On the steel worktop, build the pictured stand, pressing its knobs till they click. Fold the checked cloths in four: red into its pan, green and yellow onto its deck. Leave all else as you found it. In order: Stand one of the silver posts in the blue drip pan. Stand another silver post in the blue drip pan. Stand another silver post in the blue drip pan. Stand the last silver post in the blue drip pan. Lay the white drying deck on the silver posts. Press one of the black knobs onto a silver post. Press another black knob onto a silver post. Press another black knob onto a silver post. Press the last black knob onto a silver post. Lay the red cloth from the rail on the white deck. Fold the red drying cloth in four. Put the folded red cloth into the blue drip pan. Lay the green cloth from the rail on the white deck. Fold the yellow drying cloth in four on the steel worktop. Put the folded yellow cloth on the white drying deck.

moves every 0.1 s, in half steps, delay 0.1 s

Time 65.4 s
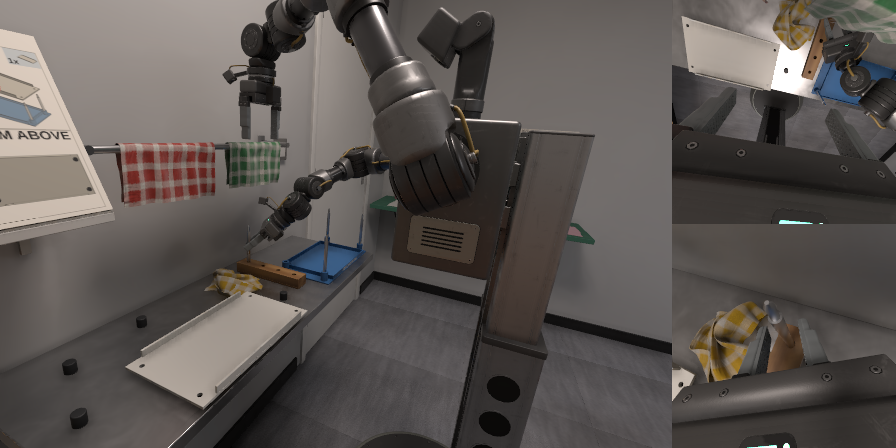C516 R432599508426567492489500599035e524527557 L453508465500600500540500592110e497434406

R490510497
hold
hold
hold
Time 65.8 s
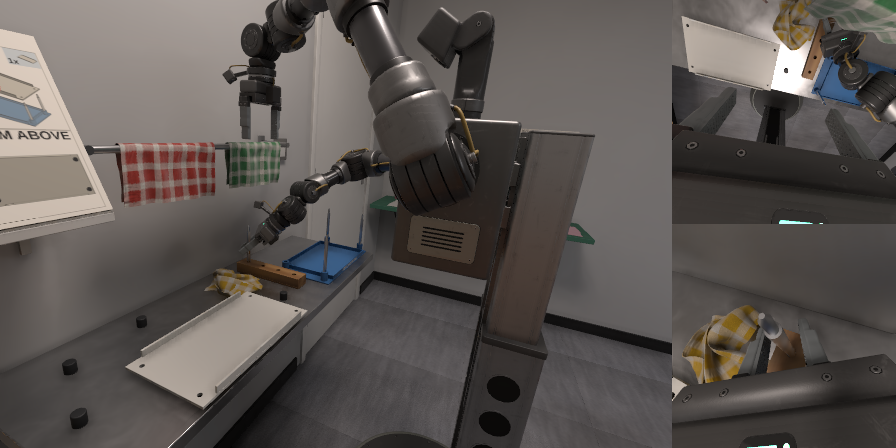C516 R429602507426567492489500599035e522529555 L453508466500600500540500592110e497434406

R500500500500500500465
hold
hold
hold
hold
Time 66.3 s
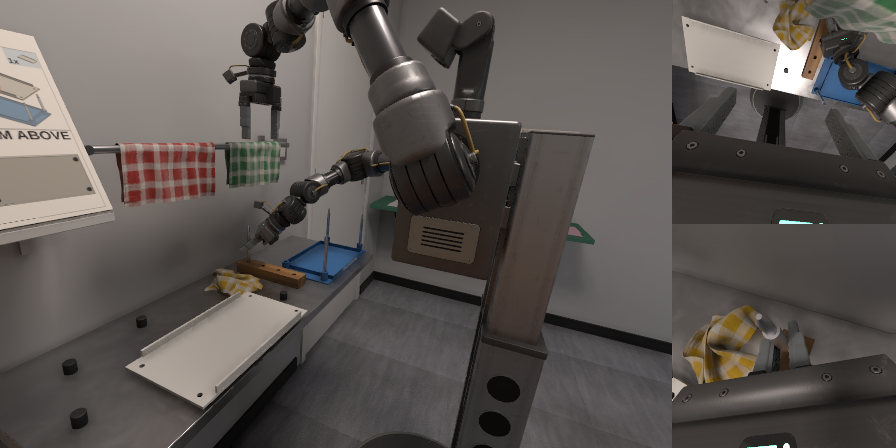C516 R429602507426567492489500599011e522529555 L453508465500600500540500592110e497434406

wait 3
R501494498
R501488498
R500480500
R500474500e498478504
R502470501e496470503
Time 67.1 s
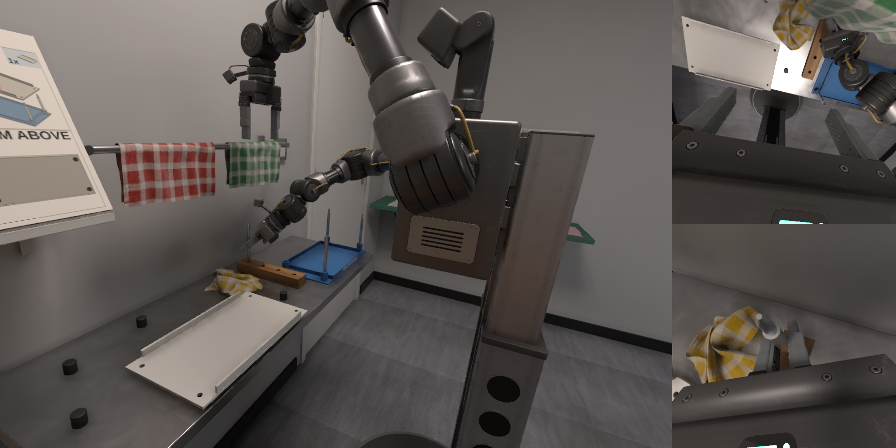C516 R429600507426567492489500599011e522528555 L453508466500600500540500592110e497434406

R504468500e501472507
R517470502500496500500
R534474503500492500500
R557478505500488500500
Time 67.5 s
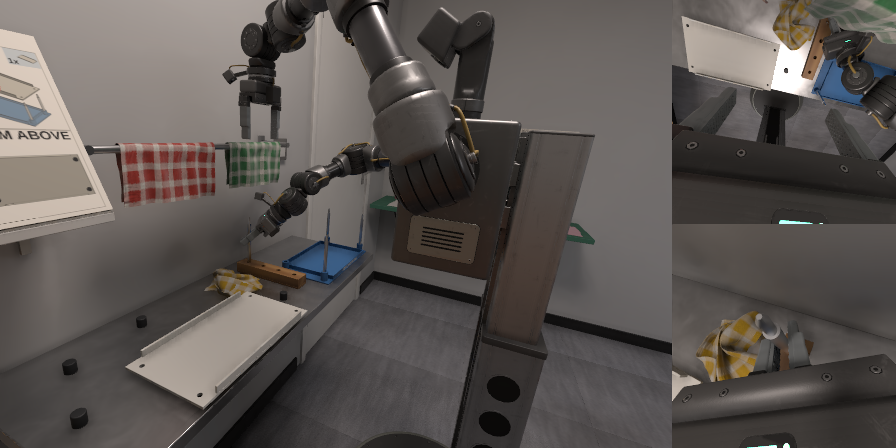C516 R430594507426567492489500599011e522523557 L453508465500600500540500592110e497434406

R574484507500484500500
R582490509500482500500
R581492508498482499500
R571498505498486499500
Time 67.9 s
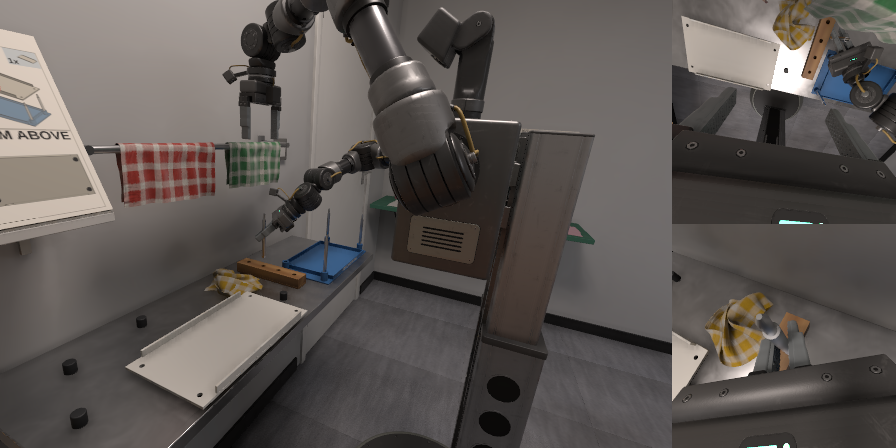C516 R443591509427567485479499598011e532521565 L453508466500600500540500592110e497434406

R560504504
R549510504501496498500
R540512504
R530510503
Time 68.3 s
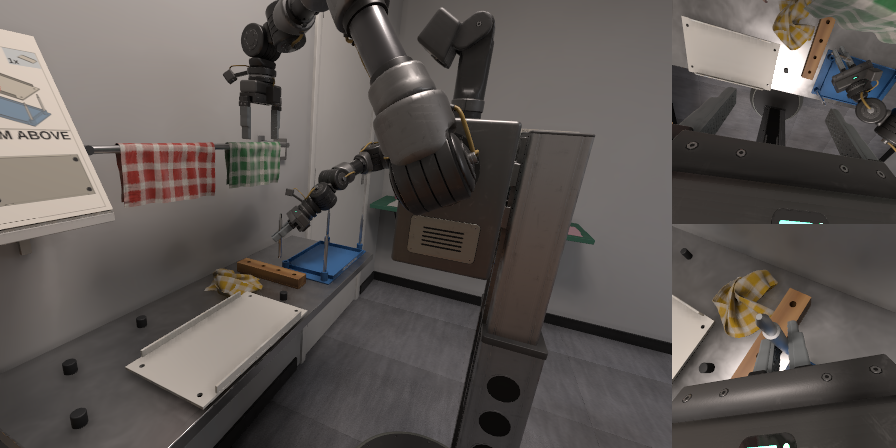C516 R456591510429567480473500596011e542521572 L453508466500600500540500592110e497434406

R520508501
R511502501
hold
hold
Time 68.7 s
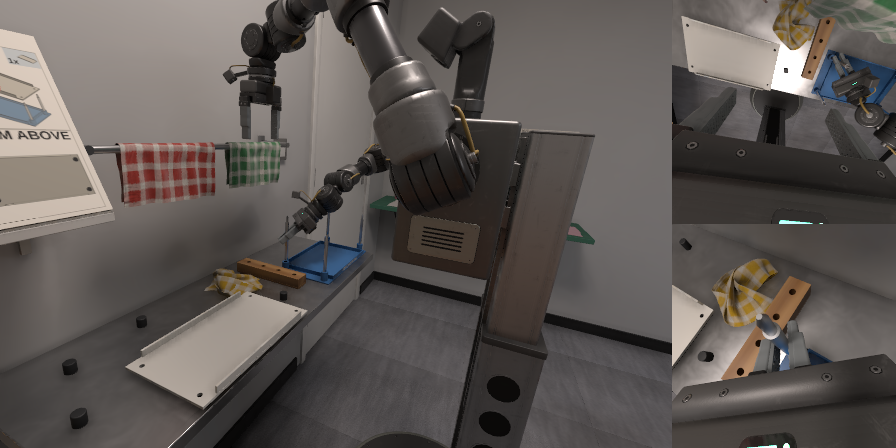C516 R460593510429567480473500596011e545523573 L453508466500600500540500592110e497434406

R498500499
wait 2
R498502499
R498504499
R498508499
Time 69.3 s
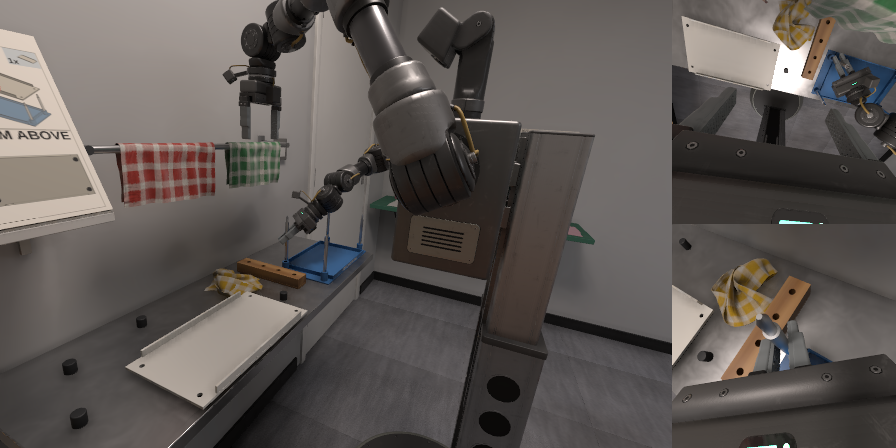C516 R460593510429567480473500596011e545523573 L453508466500600500540500592110e497434406

R498510499
R499512497
R501512498e498504499
R500512500e500506500
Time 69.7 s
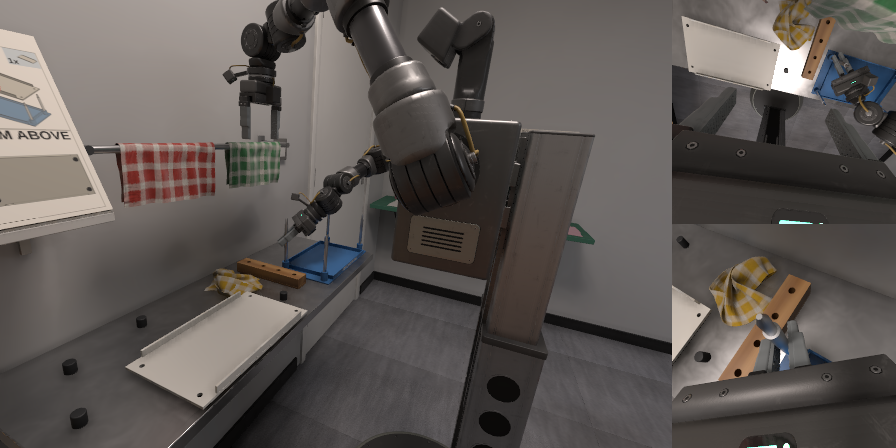C516 R460595510429568480472500596011e545524573 L453508466500600500540500592110e497434406

R500510500e502508501
R501512498e500508500
R500510500e500504500
R500512500e499508497
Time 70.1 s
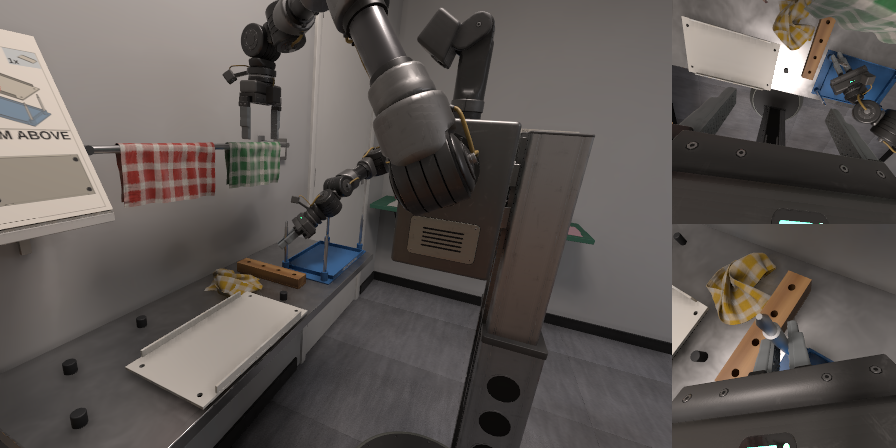C516 R460597510429567480472500596011e545526573 L453508466500600500540500592110e497434406

R500512500e504510502
R501512498e501512498
R500510500499500502500e501508498
R500510500
